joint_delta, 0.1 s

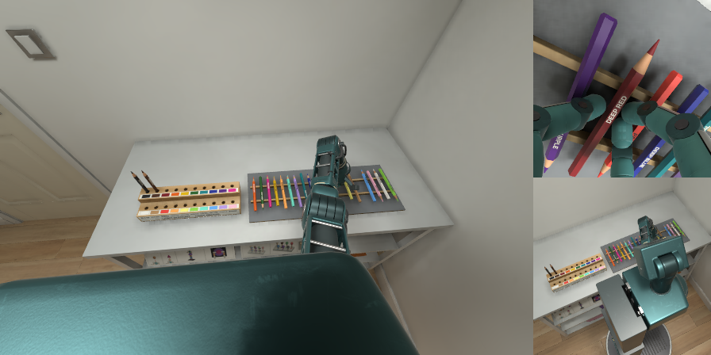R joints -70 55 37 -31 -81 -108, 315 527 33, -13 0 -99, -99 0 13, 12, tips 0 -25 152, 8 4 153, -7 4 153. Torso joints 569. Base. Head 85 52. Camera 37 75 717, 5 61 -79, 100 -9 0

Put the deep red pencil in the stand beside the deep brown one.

R500500500500500500496t500505500i499500500m501499499 E500500
